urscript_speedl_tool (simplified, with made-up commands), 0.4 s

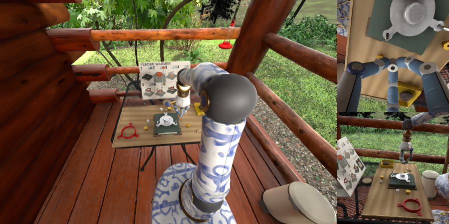R 78 514 475, 1 100 2, 8 -2 100, 12, tips 0 -14 146, 13 7 146, -12 7 146. Camera 1378, 0 73 69, 100 0 0

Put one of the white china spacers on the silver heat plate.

speedl(in_tool([0.054, -0.060, -0.006, 0.00, 0.00, 0.00]), a=5)
rq_move(255)
set_thumb([0.000, 0.000, 0.000])
set_index([0.000, 0.000, 0.000])
set_middle([0.000, 0.000, 0.000])
